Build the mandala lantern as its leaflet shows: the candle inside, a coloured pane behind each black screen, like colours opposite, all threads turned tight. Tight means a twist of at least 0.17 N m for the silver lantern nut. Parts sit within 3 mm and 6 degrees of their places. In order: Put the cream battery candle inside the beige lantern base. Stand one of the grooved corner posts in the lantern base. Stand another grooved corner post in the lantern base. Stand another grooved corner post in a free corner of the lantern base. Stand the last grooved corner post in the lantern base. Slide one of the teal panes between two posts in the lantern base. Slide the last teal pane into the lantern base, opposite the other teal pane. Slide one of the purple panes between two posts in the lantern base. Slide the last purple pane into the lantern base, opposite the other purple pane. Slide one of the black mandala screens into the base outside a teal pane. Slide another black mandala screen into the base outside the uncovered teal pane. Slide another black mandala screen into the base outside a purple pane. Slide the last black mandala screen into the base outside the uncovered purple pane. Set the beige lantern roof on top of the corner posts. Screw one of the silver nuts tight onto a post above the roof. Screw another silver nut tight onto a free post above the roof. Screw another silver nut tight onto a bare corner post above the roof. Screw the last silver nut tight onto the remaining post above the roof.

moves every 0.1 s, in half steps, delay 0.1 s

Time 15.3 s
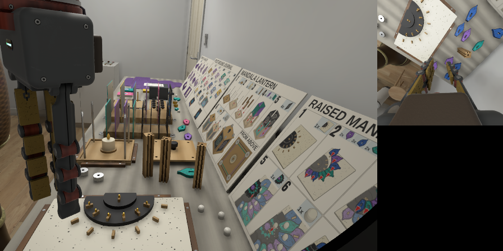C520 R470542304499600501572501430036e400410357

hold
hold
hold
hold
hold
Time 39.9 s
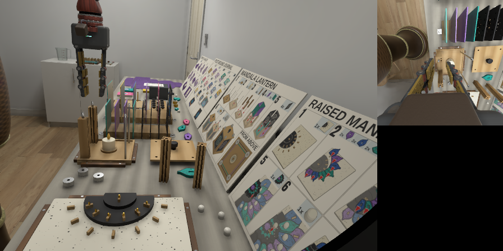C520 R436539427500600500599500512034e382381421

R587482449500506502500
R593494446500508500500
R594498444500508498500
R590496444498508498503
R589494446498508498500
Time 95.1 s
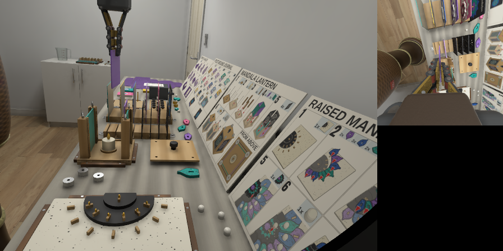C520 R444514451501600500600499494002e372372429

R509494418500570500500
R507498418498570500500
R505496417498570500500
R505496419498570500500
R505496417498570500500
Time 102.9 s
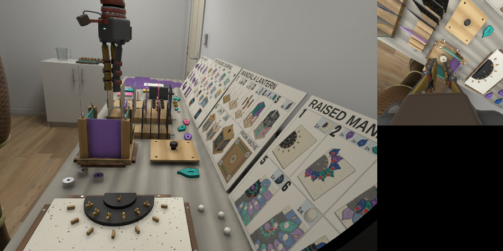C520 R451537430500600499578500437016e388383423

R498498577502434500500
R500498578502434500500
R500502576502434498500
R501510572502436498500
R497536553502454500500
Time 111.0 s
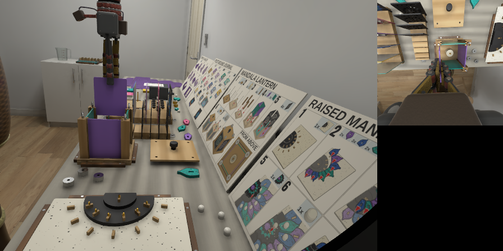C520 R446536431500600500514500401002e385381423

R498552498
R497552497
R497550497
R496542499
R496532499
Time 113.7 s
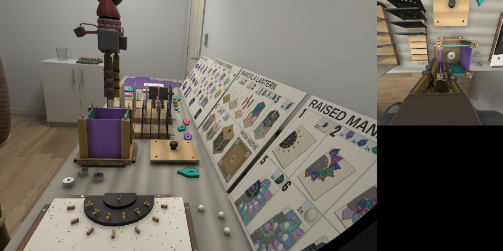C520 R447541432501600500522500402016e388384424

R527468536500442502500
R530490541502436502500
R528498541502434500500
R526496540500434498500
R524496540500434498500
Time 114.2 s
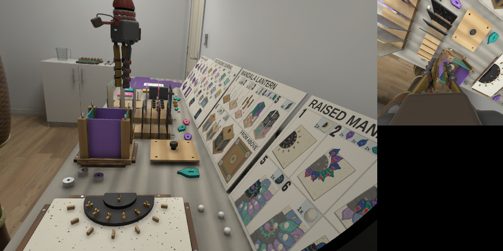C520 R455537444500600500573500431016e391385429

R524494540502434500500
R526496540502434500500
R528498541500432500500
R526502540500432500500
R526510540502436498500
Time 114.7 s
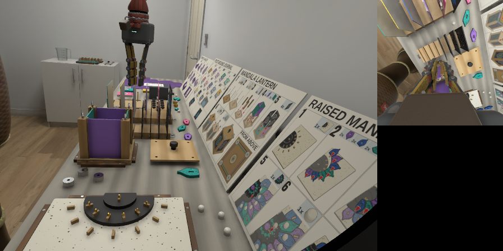C520 R462537454500600499598500482016e394389434

R518536529502454498500
R509558514500474498500
R501556504500488500500
R498536500
R496516499
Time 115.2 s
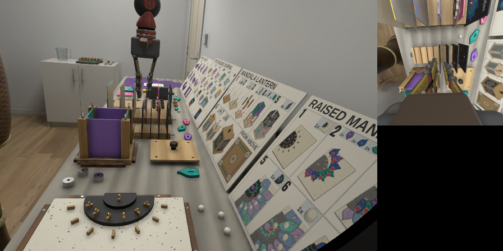C520 R466550460499600500599501513016e402399439

hold
hold
hold
R498512498
R498526498
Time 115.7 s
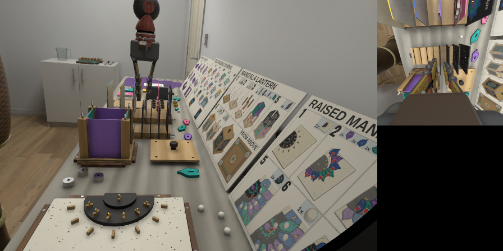C520 R466552460500600500599500513016e403400440

R496528499
R496520499
R497510497
R497500497
hold
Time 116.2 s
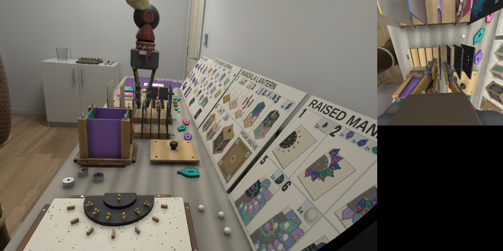C520 R466558460500600500599500513016e405404440

R498496500500500498484
R498496500
hold
hold
hold
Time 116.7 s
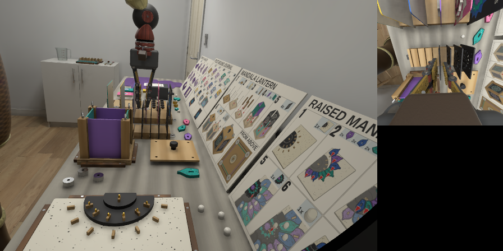C520 R466557460500600500599500513010e405404440

hold
hold
hold
hold
hold
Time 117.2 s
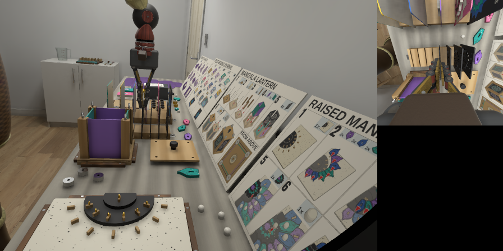C520 R466557460500600500599500513002e405404440

hold
hold
R498476498
R498452498
R498428500
R496416499
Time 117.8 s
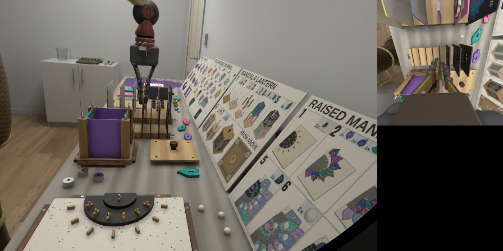C520 R466551460500600500599500513002e401398439

R497410497
R497410497
R498410500
R498412498
R493412492
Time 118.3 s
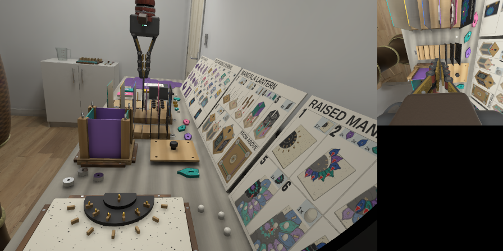C520 R466530460501600500599499513002e392387436

R485414483
R466436458
R447464431
R436484417500498500500
R435494414
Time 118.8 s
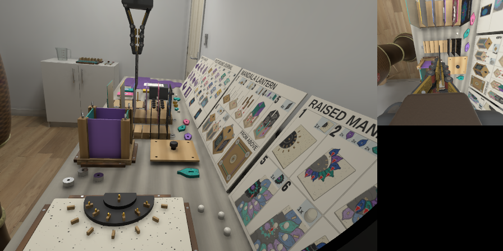C520 R458511449501600500599499513002e377373427

R433498414
R435498414
R435498414
R436502417
R444522429
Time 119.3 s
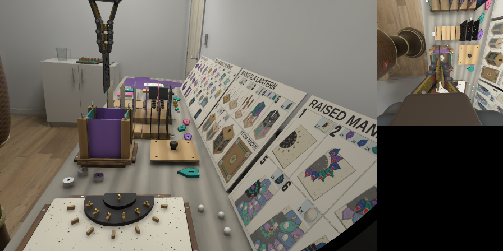C520 R440511426501600501599499514002e364367417

R456544446
R478548471498502500500
R492540490
R498522498
R496508499500496500500
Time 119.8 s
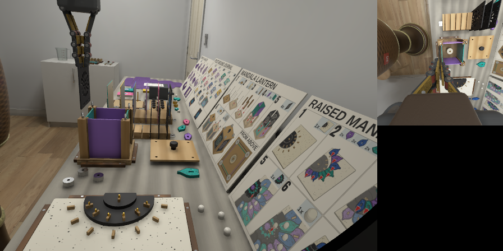C520 R433521416501600500599499513002e367370415

hold
hold
hold
hold
hold
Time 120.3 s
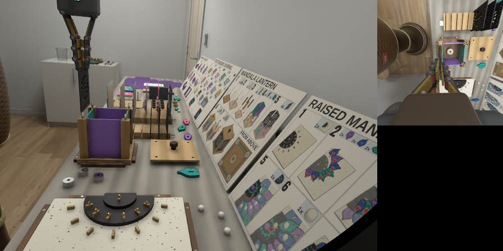C520 R433523416501600500599499515002e368370415

hold
R498502498
R499508496
R499508496
R498504498
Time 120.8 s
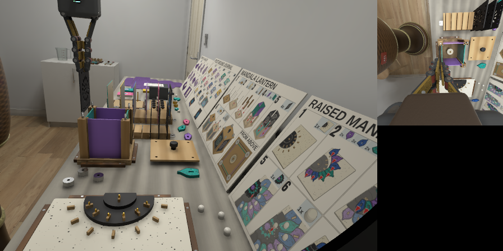C520 R433524416501600500599499515002e369371415

R498502498
R497504497
R496504499
R496504499
hold
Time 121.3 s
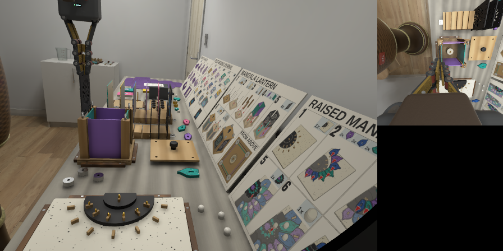C520 R433526416501600499599499514002e370372415

hold
R497498497
R497494497
hold
hold
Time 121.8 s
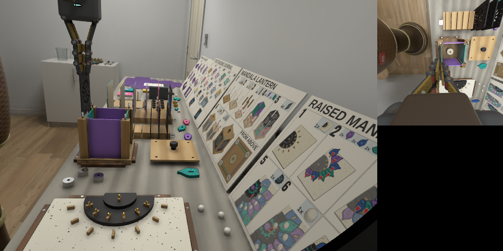C520 R433525416501600500599499515002e370372415

R496498499
R496500499
R498502500
R498504498
hold
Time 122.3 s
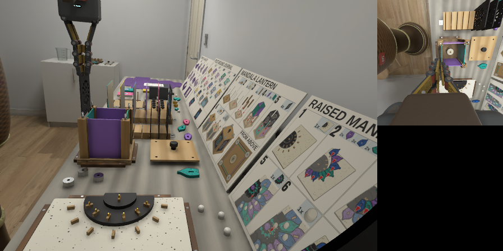C520 R433526416501600500599499515002e371372415

hold
hold
R496516499
R496538499
R498554500
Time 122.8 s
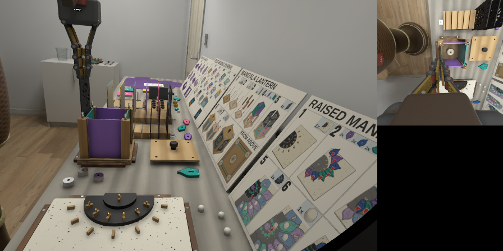C520 R433531416501600500599499515002e374375415

R500558498
R498558498
R495556497
R495548497
R496540499
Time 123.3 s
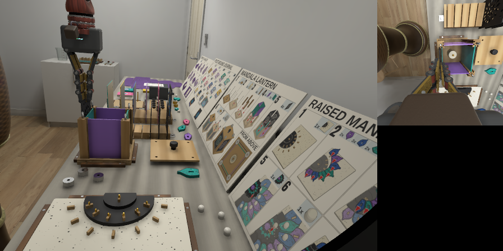C520 R433547415501600500599499515002e385384415

R498530500
R498518500
R498506498
R497500497
hold
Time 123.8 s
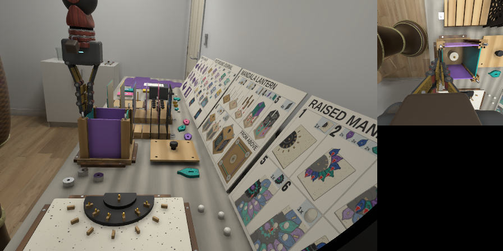C520 R433553416501600500599499515002e389388415

hold
hold
R498496500500500500510
R498496500500500500507
hold
hold
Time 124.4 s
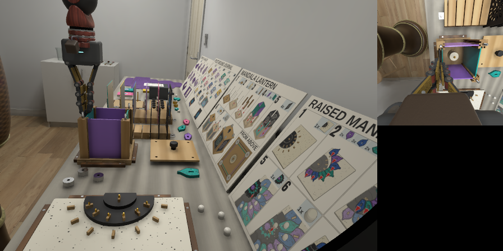C520 R433553416501600500599499514002e389388415

hold
hold
hold
hold
hold
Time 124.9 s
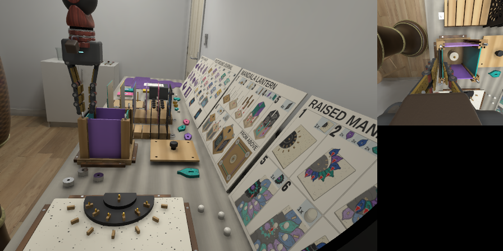C520 R433552416501600500599499515016e389388415

hold
hold
R497474497
R498450500500500500503
R506432510
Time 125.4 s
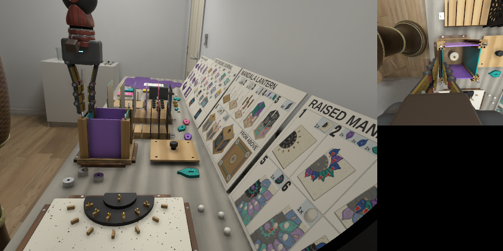C520 R433551416501600500599499515013e388386415

R516430522
R538450543
R558476564
R566494574
R568496574
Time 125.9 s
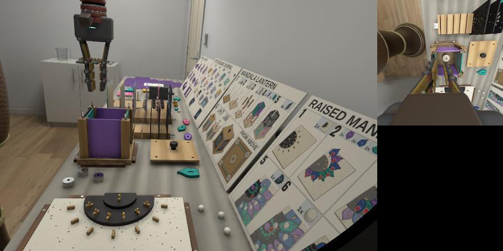C520 R443537427501600499599499514016e385382422

R562496573502502500500
R562494573
R563496571
R564498571
R563504571
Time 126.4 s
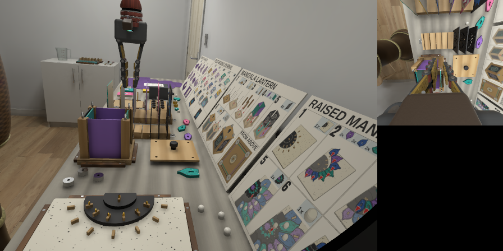C520 R462537448500600499599500514016e395390432

R557514567
R539538547
R521556525
R505552505
R498534498
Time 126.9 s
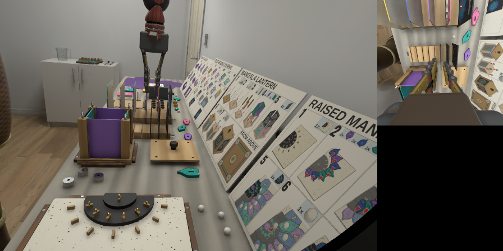C520 R474547461499600500599501514016e404402439

R495516497
hold
hold
hold
R498512498
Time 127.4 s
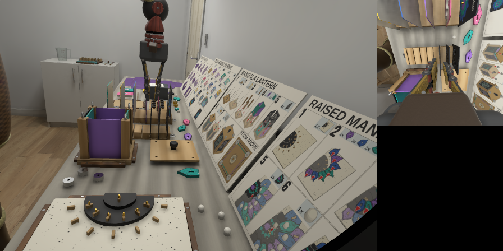C520 R473551461500600500599500514016e405403440

R499526496
R497530495
R498522498
R496510499
hold
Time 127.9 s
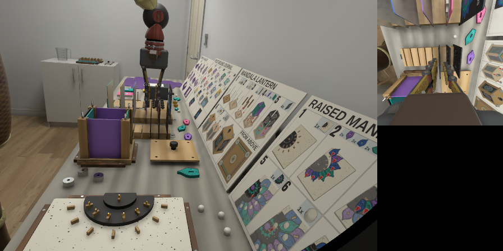C520 R474557461500600500599500514016e408407440

hold
R497496497500500500484
hold
hold
hold
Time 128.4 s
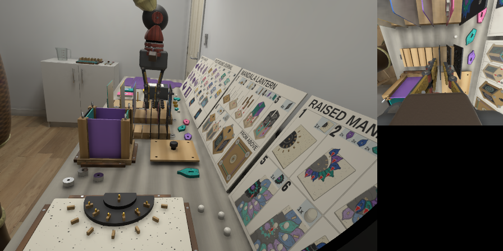C520 R473558461500600500599500514016e408407440

hold
hold
hold
hold
hold
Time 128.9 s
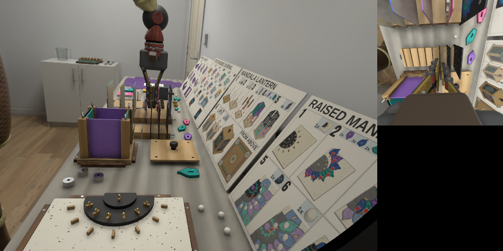C520 R473558461500600500599500514002e408407440

hold
hold
hold
R496476499
R496452499
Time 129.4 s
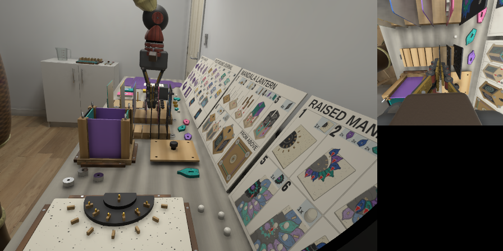C520 R473556461500600500599500514002e407406440

R498428500
R498416498
R498410498
R498410498
R498410500
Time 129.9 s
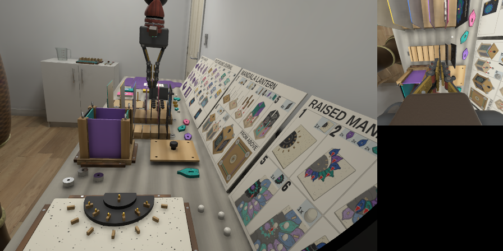C520 R473535461501600500599499514002e399393437

R498410498
R497410493
R494416480
R484438450
R476462419
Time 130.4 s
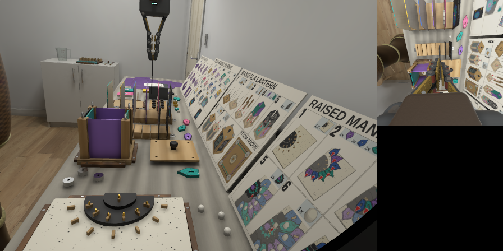C520 R472513456501600500599499514002e389382432

R472482402
R471492396
R469498395498500500500
R470502402
R475522417498502500500
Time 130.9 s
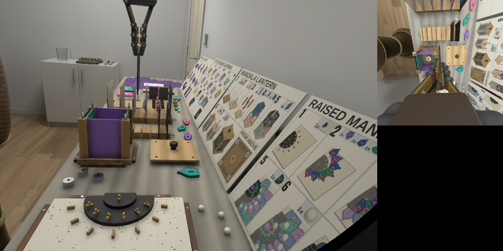C520 R465512428501600501599499514002e382376420

R481542437
R489546465498502500500
R495538487
R497522497
R496508499500496498500
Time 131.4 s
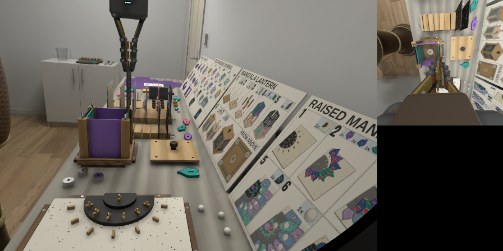C520 R463522419501600500599499512002e386380416

hold
hold
hold
hold
hold
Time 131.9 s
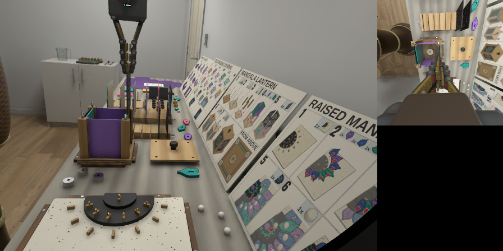C520 R462523419501600500599499514002e386380416

R498504500
R498508500
R496508499
R498504500
R496504499
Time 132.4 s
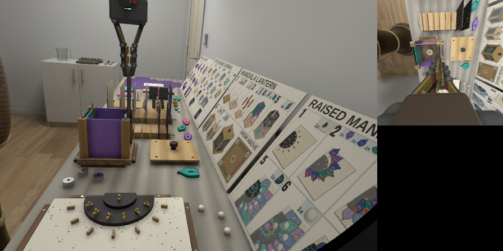C520 R463525420501600500599499514002e387381416

R497504497
R497504497
R498504498
hold
hold
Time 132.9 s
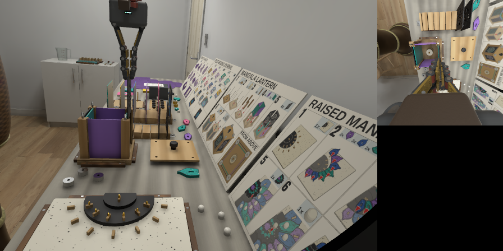C520 R463527420501600500599499514002e388382416

hold
hold
R496516499
R496538499
R498554498
R500556498
